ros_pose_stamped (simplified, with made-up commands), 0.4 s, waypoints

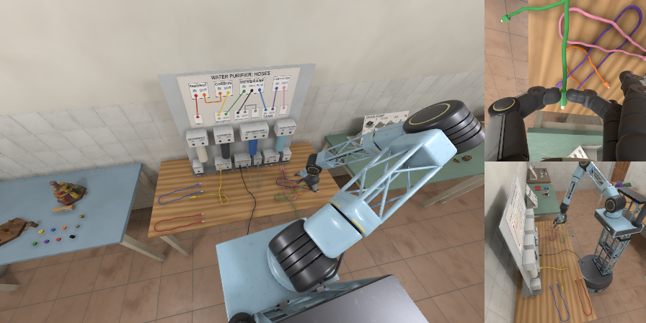R 455 -406 956, 8 -23 -97, 99 10 6, 6, tips 0 -18 157, 30 99 175, 0 11 160, -30 92 177. Base. Head -16 50. Camera 14 181 1892, 62 -18 -77, -28 -96 0
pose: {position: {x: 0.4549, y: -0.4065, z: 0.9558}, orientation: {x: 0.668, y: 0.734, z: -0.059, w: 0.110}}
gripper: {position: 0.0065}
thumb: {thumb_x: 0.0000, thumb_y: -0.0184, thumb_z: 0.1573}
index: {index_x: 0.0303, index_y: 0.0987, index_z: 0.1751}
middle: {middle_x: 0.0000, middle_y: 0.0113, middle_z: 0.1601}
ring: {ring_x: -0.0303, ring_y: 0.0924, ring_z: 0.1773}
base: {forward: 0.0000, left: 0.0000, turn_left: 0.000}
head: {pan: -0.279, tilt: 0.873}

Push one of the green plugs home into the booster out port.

pose: {position: {x: 0.4841, y: -0.3437, z: 1.0480}, orientation: {x: 0.606, y: 0.787, z: -0.035, w: 0.105}}
gripper: {position: 0.0000}
thumb: {thumb_x: 0.0000, thumb_y: -0.0002, thumb_z: 0.1463}
index: {index_x: 0.0303, index_y: 0.0960, index_z: 0.1753}
middle: {middle_x: 0.0000, middle_y: -0.0166, middle_z: 0.1401}
ring: {ring_x: -0.0303, ring_y: 0.0943, ring_z: 0.1763}
